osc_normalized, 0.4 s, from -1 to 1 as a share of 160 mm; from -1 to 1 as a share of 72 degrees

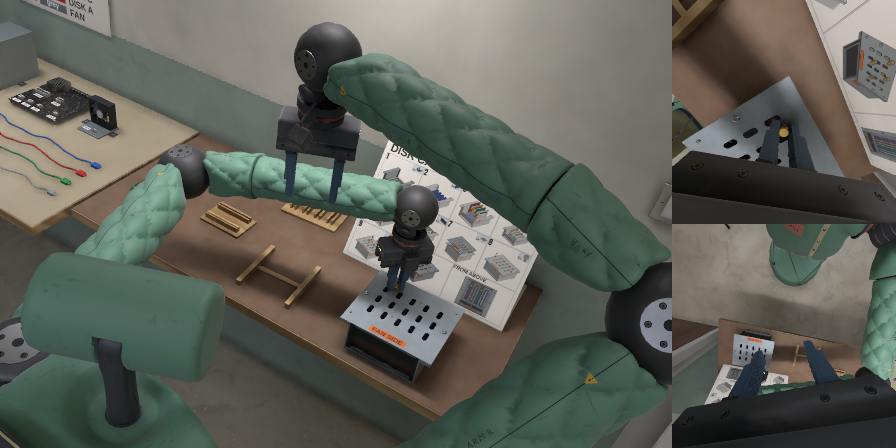R 430 -4 482, 0 0 -100, -47 88 0, 54. L 742 -57 95, 0 0 -100, 76 -65 0, 13. Base. Camera -243 -410 1034, 70 37 -61, 55 -82 13

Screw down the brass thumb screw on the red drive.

[0.000, 0.000, 0.000, 0.000, 0.000, 0.000, 0.01, -0.001, -0.004, 0.000, -0.001, 0.001, -0.665, 0.84, 0.000, 0.000, 0.000]
